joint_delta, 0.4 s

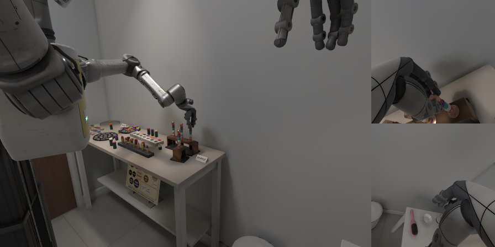R joints 26 126 -6 120 111 -59 34, 500 -454 1338, 0 0 -100, 100 0 0, 104, tips 9 -10 133, 25 112 135, 7 113 135, -11 113 131. L joints 81 66 -104 118 43 -72 118, 647 299 971, -1 0 -100, -84 -54 0, 9, tips 17 -39 134, 25 -64 135, 7 -65 135, -11 -45 62. Torso joints 783. Base. Camera 169 -697 1298, 39 88 -27, 91 -42 -2

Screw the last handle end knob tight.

R499500498502497503501500t500500500 L519589423462456927051491t499494498i499503499m500503498r500498498 T502 B500500500
